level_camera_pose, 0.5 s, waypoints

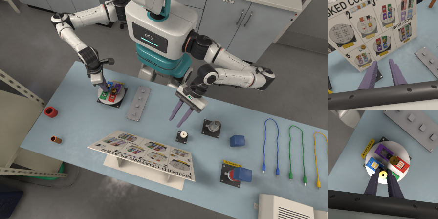R -299 829 494, 0 100 0, 19 0 -98, 23. L 84 719 258, -39 82 -43, -74 0 67, 36. Base. Camera 910, 4 92 40, 100 -4 0
R425707374500600500519500402023 L521680315461582457426500567036 B500500500

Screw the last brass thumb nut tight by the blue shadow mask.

R424707374500600500422500438014
